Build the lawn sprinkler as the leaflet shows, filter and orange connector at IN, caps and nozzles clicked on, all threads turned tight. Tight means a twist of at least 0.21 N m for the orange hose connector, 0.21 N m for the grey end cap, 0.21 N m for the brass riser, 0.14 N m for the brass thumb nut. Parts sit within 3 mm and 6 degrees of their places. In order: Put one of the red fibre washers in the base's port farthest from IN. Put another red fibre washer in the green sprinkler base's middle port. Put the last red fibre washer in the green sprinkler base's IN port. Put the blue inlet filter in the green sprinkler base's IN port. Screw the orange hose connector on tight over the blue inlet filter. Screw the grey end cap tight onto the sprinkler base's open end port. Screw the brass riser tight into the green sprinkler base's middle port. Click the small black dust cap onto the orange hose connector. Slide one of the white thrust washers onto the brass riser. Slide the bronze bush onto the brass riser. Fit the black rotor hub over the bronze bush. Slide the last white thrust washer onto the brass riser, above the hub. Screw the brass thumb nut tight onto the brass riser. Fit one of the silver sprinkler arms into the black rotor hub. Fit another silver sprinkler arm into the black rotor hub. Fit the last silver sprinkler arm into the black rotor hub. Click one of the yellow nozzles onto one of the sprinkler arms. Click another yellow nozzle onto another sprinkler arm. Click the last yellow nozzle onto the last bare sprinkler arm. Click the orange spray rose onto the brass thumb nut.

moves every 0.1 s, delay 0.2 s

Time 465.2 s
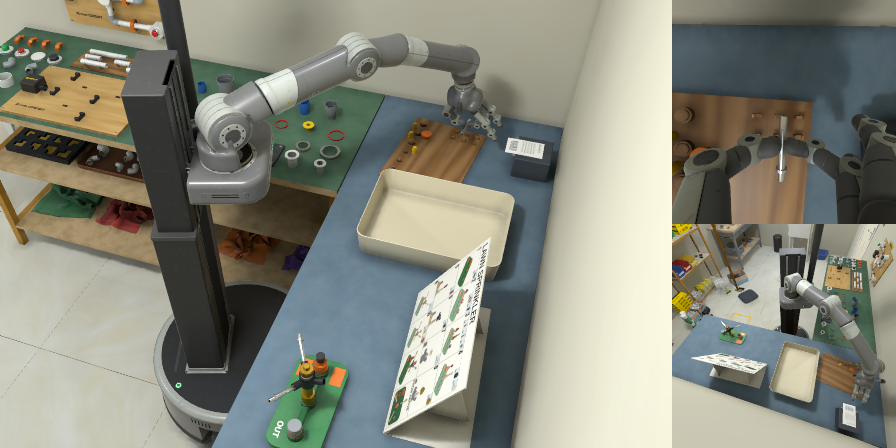C545 R610836697521597515590487458002t500485658i530596675m500510661r470596676e516735638

R480478445494484500500
R480481442495484500500
R480483442495484500500
R480486442494483500500
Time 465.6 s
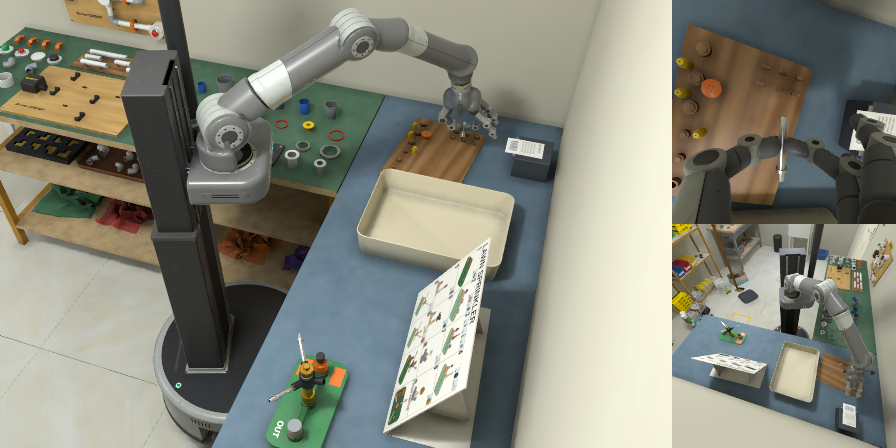C545 R603825676520597513597483480002t500485658i530594676m500510661r470594676e513712624

R480487442494483500500
R480488441495484501500
R480489440495484501500
R480490441495484501500
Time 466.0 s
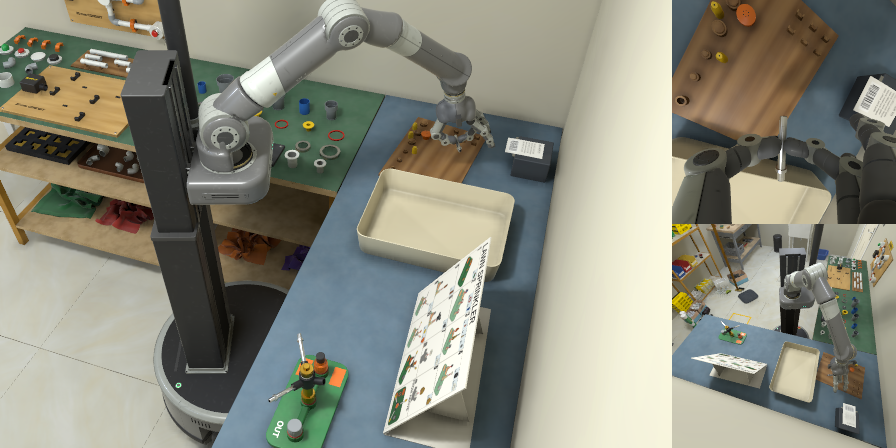C545 R593819651518598510598481507002t500485658i530594676m500510661r470594676e506696608

R480491441495484501500
R479491441495483501500
R479492440495483501500
R479493441495484501500e480487468
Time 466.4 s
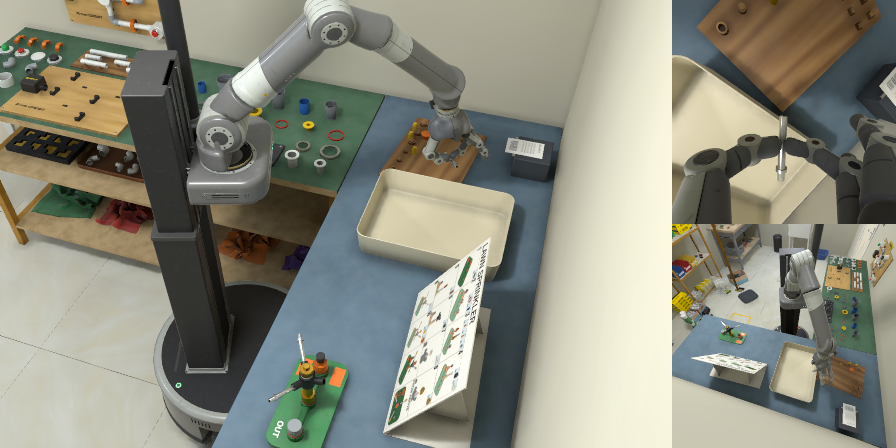C545 R584814625516598508593482532002t500485658i530594676m500510661r470594676e498686593

R480493441495484501500
R480493441495484501500
R479494441496484501500
R478495441496484501500
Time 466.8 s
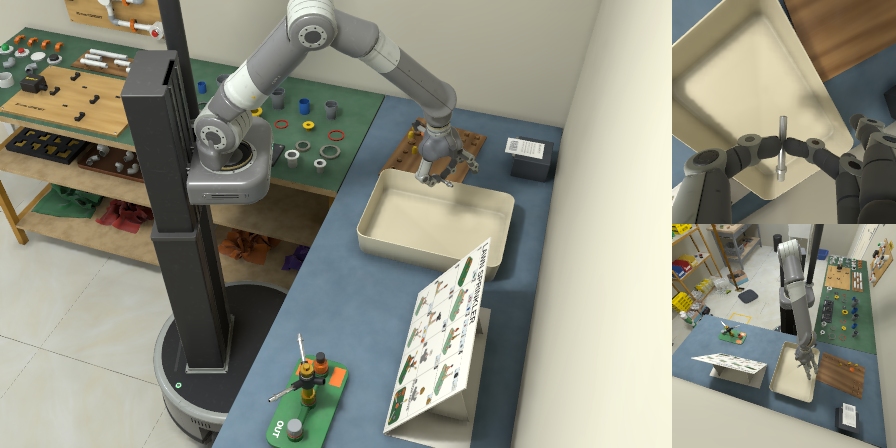C545 R574811599515599504581486556002t500485658i530594676m500510661r470594676e489680580

R478495441496484501500
R479496441495483502500
R479496442495483502500
R478497442496484501500
